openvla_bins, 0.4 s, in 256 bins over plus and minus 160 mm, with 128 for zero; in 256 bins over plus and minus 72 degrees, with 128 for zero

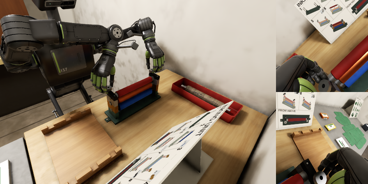R -129 -19 584, -3 80 60, -35 55 -76, 33, tips 15 23 124, 21 71 126, 4 71 126, -13 72 122, -27 73 109. L 73 -125 728, -3 79 61, -52 -53 67, 32, tips 16 -23 124, 21 -71 125, 4 -70 125, -12 -71 122, -27 -73 109. Base. Camera 1321, 3 -80 -60

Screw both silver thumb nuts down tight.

128 127 127 131 63 80 89 128 128 128 128 128 128 128 128 128 128 128 128 128 128 128 128 129 127 131 63 79 85 128 128 128 128 128 128 128 128 128 128 128 128 128 128 128 128 128 128
